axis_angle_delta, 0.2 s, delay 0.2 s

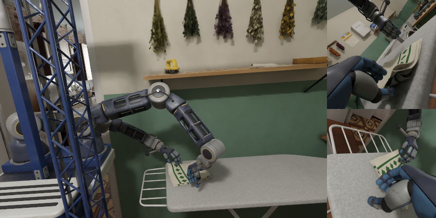R 137 -616 945, -9 3 -100, 89 46 -7, 27, tips 12 20 104, 18 59 105, 3 59 105, -10 60 102. L 370 -539 910, -36 -43 -83, 54 63 -55, 30, tips 12 -18 105, 18 -61 105, 3 -61 105, -11 -61 103. Camera -562 -507 1470, 97 1 -24, -1 -100 -7

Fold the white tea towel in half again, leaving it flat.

right position: 0.0 0.0 0.0; gripper: 2.7; thumb: 0.0 0.0 0.0; index: 0.0 0.0 0.0; middle: 0.0 0.0 0.0; ring: 0.0 0.0 0.0
left position: 1.6 0.7 1.1; gripper: 3.0; thumb: 0.0 0.0 0.0; index: 0.0 0.0 0.0; middle: 0.0 0.0 0.0; ring: 0.0 0.0 0.0
